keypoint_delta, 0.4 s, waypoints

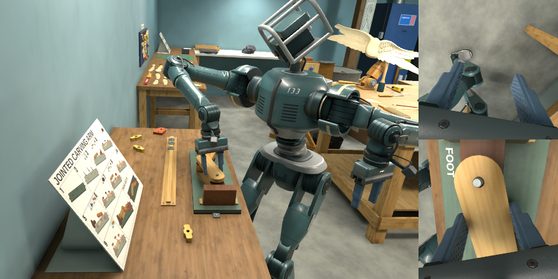R 47 540 1032, 13 99 -11, -93 8 -35, 50. L 471 474 768, 0 100 0, -91 0 -42, 60. Base. Camera 631, 2 38 93, 100 -6 0

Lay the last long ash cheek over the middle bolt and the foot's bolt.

R512507504472507491490496497 L500500500 B500500500
